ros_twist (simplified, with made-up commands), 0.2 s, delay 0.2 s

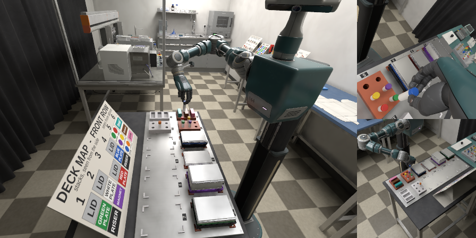R 301 -291 192, 0 -1 -100, -25 97 -1, 9, tips 15 35 124, 24 59 125, 6 59 125, -10 42 56, -22 41 51. Base. Camera 595 481 613, -27 -79 -55, -96 29 5

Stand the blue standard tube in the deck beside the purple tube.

twist: {linear: {x: -0.106, y: 0.041, z: -0.177}, angular: {x: 0.00, y: 0.00, z: 0.00}}
gripper: {position: 0.000}
thumb: {thumb_x: 0.000, thumb_y: 0.000, thumb_z: 0.000}
index: {index_x: 0.000, index_y: 0.000, index_z: 0.000}
middle: {middle_x: 0.000, middle_y: 0.000, middle_z: 0.000}
ring: {ring_x: 0.000, ring_y: 0.000, ring_z: 0.000}
little: {little_x: 0.000, little_y: 0.000, little_z: 0.000}
cmd_vel: {linear: {x: 0.000, y: 0.000}, angular: {z: 0.00}}
